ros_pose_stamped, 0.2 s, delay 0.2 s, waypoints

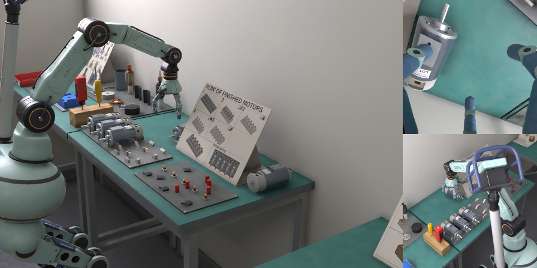R 536 -14 918, 0 2 -100, -4 100 2, 108, tips 0 -62 147, 53 31 147, -54 31 147. Base. Camera -626 -2040 1722, 51 78 -36, 84 -54 0
pose: {position: {x: 0.5357, y: -0.0137, z: 0.9176}, orientation: {x: -0.020, y: 1.000, z: 0.009, w: 0.000}}
gripper: {position: 0.1084}
thumb: {thumb_x: 0.0000, thumb_y: -0.0622, thumb_z: 0.1466}
index: {index_x: 0.0535, index_y: 0.0312, index_z: 0.1465}
middle: {middle_x: -0.0539, middle_y: 0.0314, middle_z: 0.1467}
base: {forward: 0.0000, left: 0.0000, turn_left: 0.000}

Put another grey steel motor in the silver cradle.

pose: {position: {x: 0.5893, y: -0.0471, z: 0.9047}, orientation: {x: -0.021, y: 1.000, z: -0.005, w: 0.002}}
gripper: {position: 0.1080}
thumb: {thumb_x: 0.0000, thumb_y: -0.0618, thumb_z: 0.1466}
index: {index_x: 0.0534, index_y: 0.0319, index_z: 0.1465}
middle: {middle_x: -0.0539, middle_y: 0.0313, middle_z: 0.1468}
base: {forward: 0.0001, left: 0.0002, turn_left: 0.000}
